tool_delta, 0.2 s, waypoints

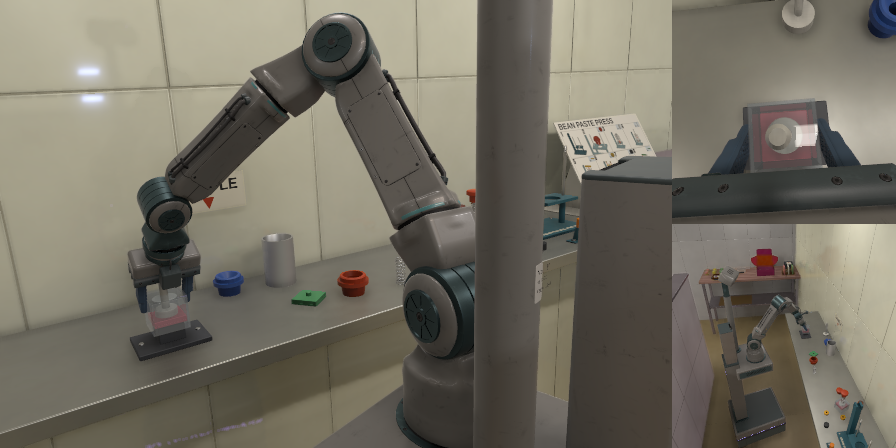R -333 340 872, -26 87 43, 85 0 52, 66. Base. Camera 423, -1 24 97, 100 6 0

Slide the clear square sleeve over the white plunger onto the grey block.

R491500515500500500497 B500500500
